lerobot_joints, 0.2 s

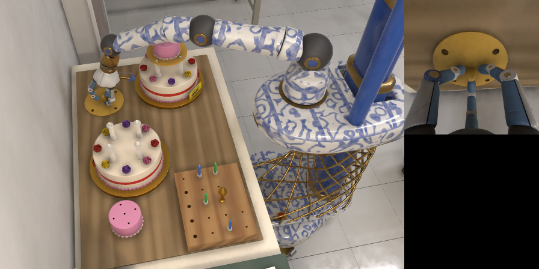R joints 23 80 4 35 3 50 -81, 730 -242 34, 28 0 -96, 54 83 16, 30, tips 0 -23 146, 20 12 147, -20 12 147. Torso joints 534. Base. Camera 580 899 1217, -12 -60 -79, -98 19 0
{"j1.pos": 23.3, "j2.pos": 79.9, "j3.pos": 4.2, "j4.pos": 34.9, "j5.pos": 3.0, "j6.pos": 50.3, "j7.pos": -80.6, "grip.pos": 21, "thumb_x.pos": 0.0, "thumb_y.pos": -22.5, "thumb_z.pos": 146.3, "index_x.pos": 20.2, "index_y.pos": 11.6, "index_z.pos": 147.0, "middle_x.pos": -20.0, "middle_y.pos": 11.7, "middle_z.pos": 146.7, "t1.pos": 534.0, "forward.pos": 0.0, "left.pos": 0.0, "turn_left.pos": 0.0}

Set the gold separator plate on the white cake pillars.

{"j1.pos": 23.3, "j2.pos": 80.0, "j3.pos": 4.2, "j4.pos": 34.7, "j5.pos": 3.0, "j6.pos": 50.3, "j7.pos": -80.7, "grip.pos": 21, "thumb_x.pos": 0.0, "thumb_y.pos": -22.8, "thumb_z.pos": 146.0, "index_x.pos": 20.2, "index_y.pos": 11.5, "index_z.pos": 147.0, "middle_x.pos": -19.9, "middle_y.pos": 11.6, "middle_z.pos": 146.7, "t1.pos": 534.0, "forward.pos": 0.0, "left.pos": 0.0, "turn_left.pos": 0.0}
